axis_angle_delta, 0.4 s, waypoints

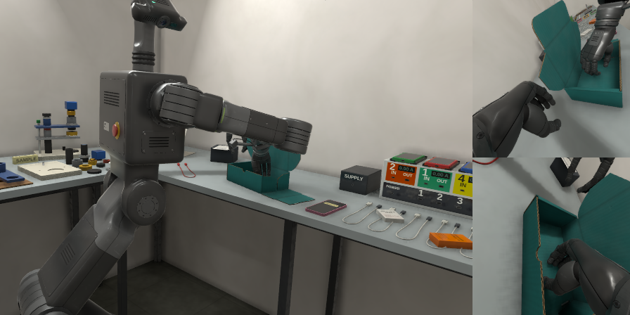R 495 43 18, 6 -15 -99, 56 82 -10, 29, tips 15 24 124, 20 65 123, 4 70 125, -12 70 122, -28 72 109. L 551 273 105, 5 -22 -97, -69 70 -20, 31, tips 15 -23 125, 21 -69 125, 4 -70 125, -13 -70 122, -27 -72 109. Base. Camera -407 -1064 395, 57 80 -19, 82 -57 5

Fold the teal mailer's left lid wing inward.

right position: -0.3 -0.4 -1.3; rotation: -0.83 0.56 0.02 1.3; gripper: 3.2; thumb: 0.0 0.0 0.0; index: 0.2 0.8 0.3; middle: 0.0 0.0 0.0; ring: 0.0 0.0 0.0; little: 0.0 0.0 0.0
left position: 2.8 -1.3 -0.6; rotation: -0.48 0.72 0.51 18.0; gripper: 3.2; thumb: 0.0 0.0 0.0; index: 0.0 0.0 0.0; middle: 0.0 0.0 0.0; ring: 0.0 0.1 0.0; little: 0.0 0.0 0.0
base: 0.0 0.0 0.0
